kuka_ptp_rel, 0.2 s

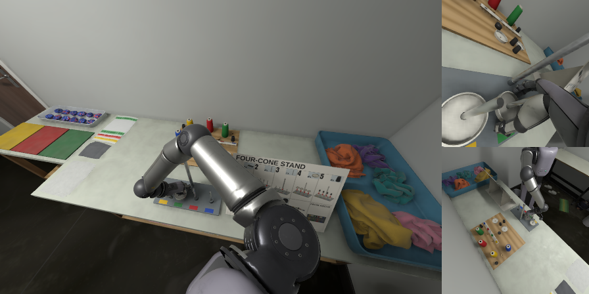R joints 96 13 41 85 97 80 -8, 455 -132 44, 0 0 -100, -27 -96 0, 66, tips 13 0 104, 20 79 105, 5 79 105, -8 34 55. Torso joints 825. Base. Head -45 49. Camera 106 -57 715, 46 -47 -75, -71 -70 0

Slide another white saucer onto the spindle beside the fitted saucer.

PTP_REL {A1 4.71, A2 1.01, A3 1.59, A4 4.84, A5 1.75, A6 2.41, A7 0.80}
GRIP(67.3)
